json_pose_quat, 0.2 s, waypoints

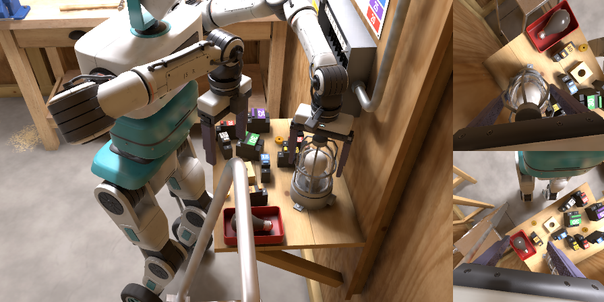R 350 -133 225, 0 0 -100, 20 98 0, 100. L 533 10 119, 0 0 -100, -100 -7 0, 114. Base. Camera 699 -778 902, -35 64 -69, 89 46 -2
{"right": {"position": [0.350, -0.133, 0.225], "rotation": [0.001, 0.099, 0.995, 0.000], "gripper": 0.100}, "left": {"position": [0.533, 0.010, 0.119], "rotation": [0.000, 0.731, -0.682, -0.002], "gripper": 0.114}, "base": [0.000, 0.000, 0.000]}

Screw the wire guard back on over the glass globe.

{"right": {"rotation": [0.000, 0.106, 0.994, 0.000]}, "left": {"position": [0.534, 0.010, 0.119], "rotation": [0.000, 0.873, -0.489, -0.002], "gripper": 0.094}}
